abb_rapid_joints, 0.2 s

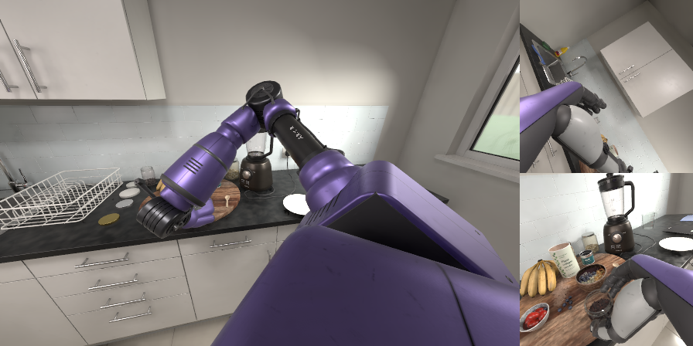R joints -54 146 44 127 -118 99 25, 735 -431 79, 71 -11 -70, -16 -99 0, 73, tips 27 30 218, 41 130 220, 11 129 219, -18 75 98, -38 73 89. L joints 29 16 -13 138 43 -56 96, 649 54 369, 12 -98 14, -99 -12 0, 168, tips 26 18 216, 37 -182 218, 7 -183 219, -22 -184 213, -49 -181 180. Torso joints 408. Camera 110 -77 568, 50 -76 -41, -83 -55 1
T_ROB_R: MoveAbsJ [-53.6,146.2,44.3,127.5,-118.4,99.1,25.1], vmax, fine, tool0;
T_ROB_R: g_MoveTo 73.4;
T_ROB_R: Set_thumb [26.7,29.8,217.9];
T_ROB_R: Set_index [41.5,130.1,219.6];
T_ROB_R: Set_middle [10.9,128.7,219.0];
T_ROB_R: Set_ring [-17.8,75.3,98.2];
T_ROB_R: Set_little [-38.4,72.8,88.8];
T_ROB_L: MoveAbsJ [28.7,15.8,-12.7,138.4,43.4,-55.7,95.9], vmax, fine, tool0;
T_ROB_L: g_MoveTo 168.0;
T_ROB_L: Set_thumb [26.2,18.5,216.2];
T_ROB_L: Set_index [36.9,-182.3,218.3];
T_ROB_L: Set_middle [7.0,-182.9,219.3];
T_ROB_L: Set_ring [-21.9,-184.0,212.7];
T_ROB_L: Set_little [-49.1,-180.7,180.0];
Set_torso [407.8];

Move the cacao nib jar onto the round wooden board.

T_ROB_R: g_MoveTo 58.3;
T_ROB_R: Set_thumb [27.9,39.6,216.8];
T_ROB_R: Set_index [41.1,124.5,218.6];
T_ROB_R: Set_middle [10.9,124.7,217.9];
T_ROB_R: Set_ring [-18.2,75.5,98.0];
T_ROB_R: Set_little [-37.6,72.7,88.7];
T_ROB_L: MoveAbsJ [28.6,15.8,-12.7,138.4,43.4,-55.7,95.9], vmax, fine, tool0;
